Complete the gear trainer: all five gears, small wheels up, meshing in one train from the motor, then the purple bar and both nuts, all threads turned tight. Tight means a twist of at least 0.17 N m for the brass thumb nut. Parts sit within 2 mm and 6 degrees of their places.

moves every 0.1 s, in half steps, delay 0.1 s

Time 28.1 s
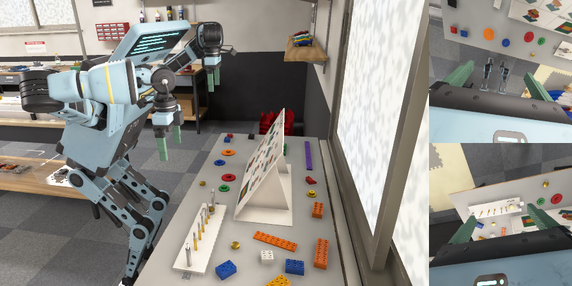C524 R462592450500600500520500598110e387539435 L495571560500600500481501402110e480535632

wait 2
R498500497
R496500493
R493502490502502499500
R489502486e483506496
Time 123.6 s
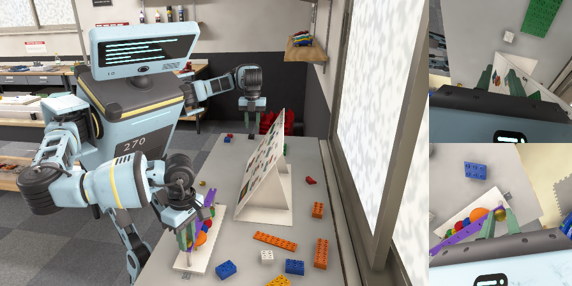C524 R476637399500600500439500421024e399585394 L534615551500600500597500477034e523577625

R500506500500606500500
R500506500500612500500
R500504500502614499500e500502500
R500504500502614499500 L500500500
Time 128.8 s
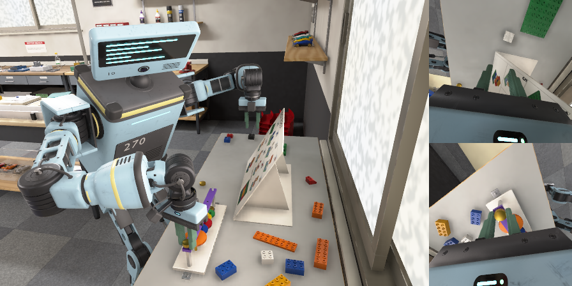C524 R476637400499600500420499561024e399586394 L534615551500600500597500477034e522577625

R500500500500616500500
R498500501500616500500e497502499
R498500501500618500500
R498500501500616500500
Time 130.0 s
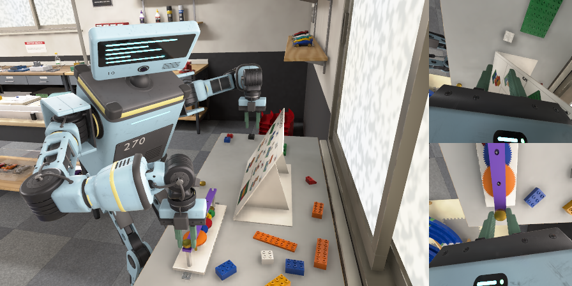C524 R476637399500600500599500483024e399590394 L534615551500600500597500477034e522577625

R499500503502614499500
R501500502500600500500
R501500502500580500500
R501500502500546500500
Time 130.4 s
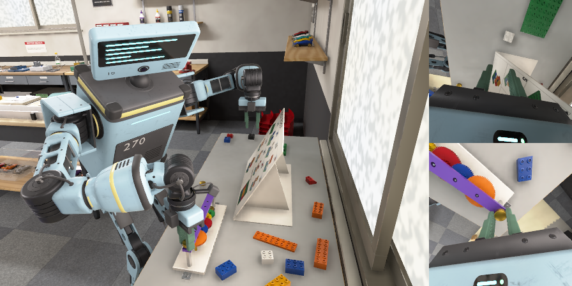C524 R476637399500600500557500418024e399591395 L534615551500600500597500477034e522577625

hold
hold
hold
R501500502502468499510
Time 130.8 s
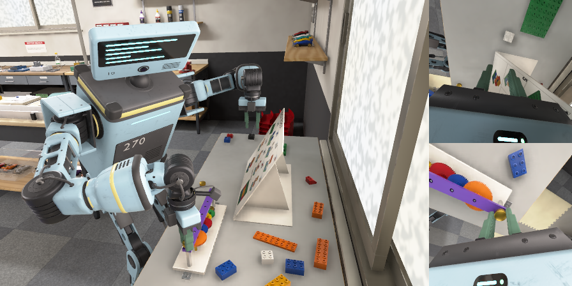C524 R476637399500600500546500411024e399592395 L534615551500600500597500477034e522577625

R501500502502432499507e499490498
R501500502500406500500
R499500498498390501500
R500502500500384500500
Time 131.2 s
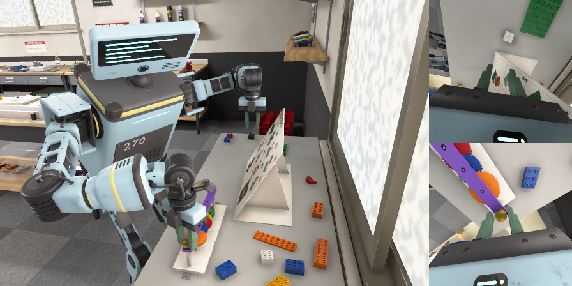C524 R476637400500600500586500448031e399591395 L534615551500600500597500477034e522577625

R500500500500384500500e498486497
R500498500500384500500
R500498500500384500500
R500500500500384500500
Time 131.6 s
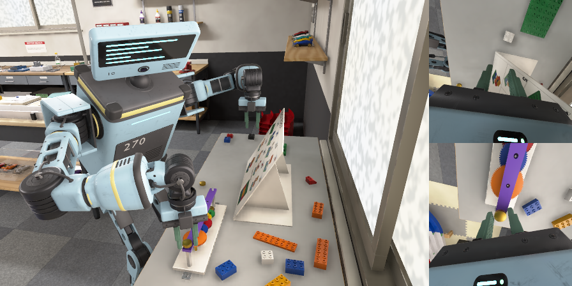C524 R476637400500600500594500534031e399589394 L534615551500600500597500477034e522577625

R499502498500384500500e497494499
R499500498500384500500
R500500500500384500500
R501500502500384500500e499492498
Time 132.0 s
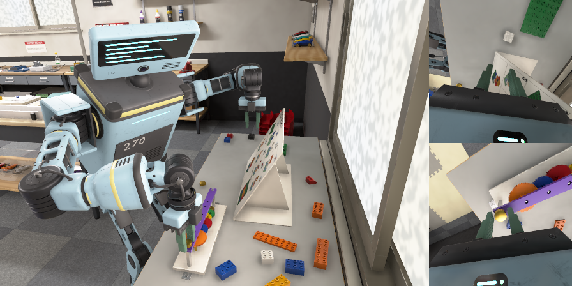C524 R476637399500600500534500594031e399588394 L534615551500600500597500477034e522577625

R500500500500384500500
R499498498499384498500
R500500500500384500500
R500500500500384500500e500492500
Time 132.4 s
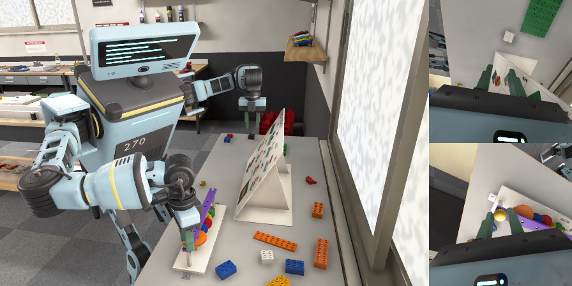C524 R476637400500600500449500586031e399587394 L534615551500600500597500477034e522577625

R500500500500384500500
R500500500499384498500
R500502500499386498500e499494498
R500500500500400500500
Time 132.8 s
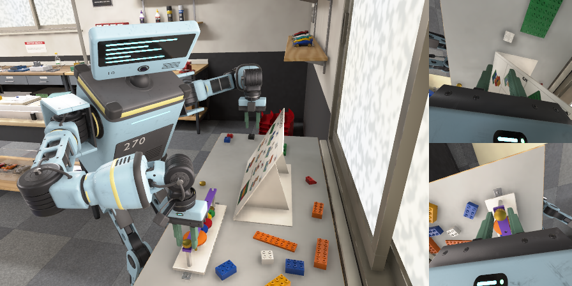C524 R476637400500600500401500515031e399586394 L534615551500600500597500477034e522577625

R500498500500424500482
R500500500500486500500
R500500500500550500500
R500500500500590500500e500500500
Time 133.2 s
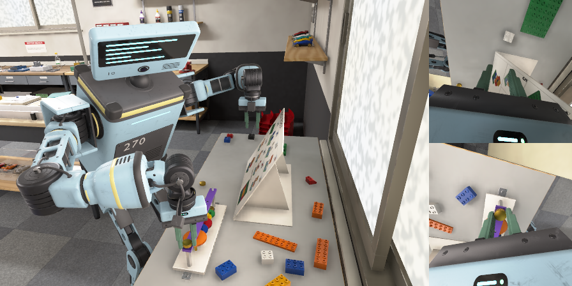C524 R476637400500600500401500483024e399585394 L534615551500600500597500477034e522577625

R500500500500610500500
R500500500500616500500
R500500500500616500500e500502500
R500500500500616500500
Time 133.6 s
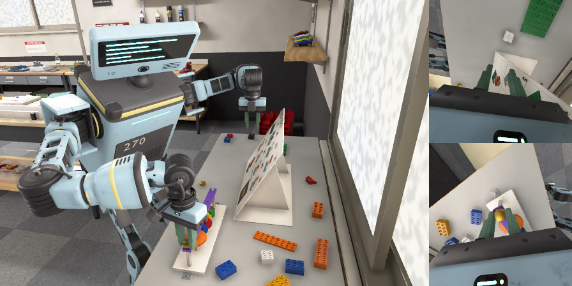C524 R476637400500600500420500561024e399586394 L534615551500600500597500477034e522577625

R498502501501616502500
R498502501501616502500e498506501
R498502501500616500500
R498502501502616499500
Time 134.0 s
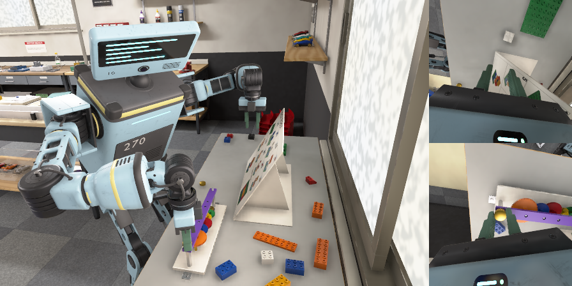C524 R476637399500600499507501600024e399587394 L534615551500600500597500477034e522577625

R498502501503616501500e500502500
R498502501503616501500
R499502503503616501500
R499502503502616499500
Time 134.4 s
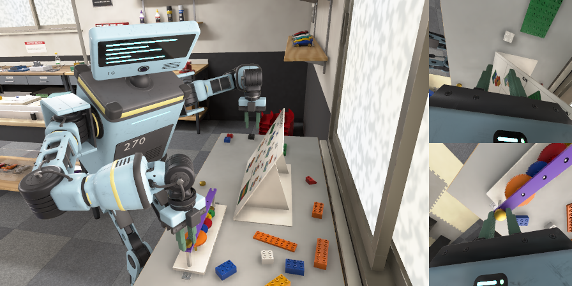C524 R476637399500600500575500566024e399588394 L534615551500600500597500477034e522577625

R499502503502616499500e500504500
R499502503502616499500
R499502503502618499500
R499502503502616499500
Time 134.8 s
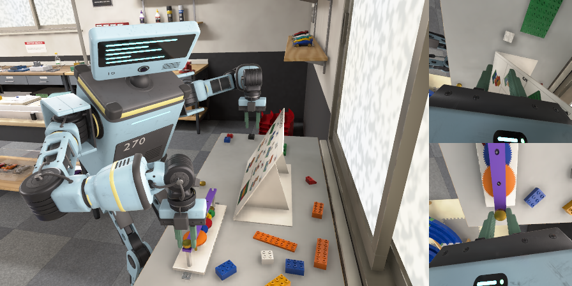C524 R476637399500600500599500484024e399589394 L534615551500600500597500477034e522577625

R499502503502612499500e503504501
R499502503500600500500
R501502502500576500510
R501502502500514500507
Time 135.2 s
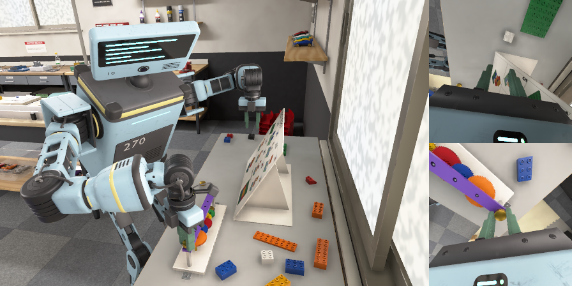C524 R476637399500600500558500418024e399591395 L534615551500600500597500477034e522577625

R501502502500450500500
R501500502500410500500e499490498
R500498500500392500500
R500498500500386500500
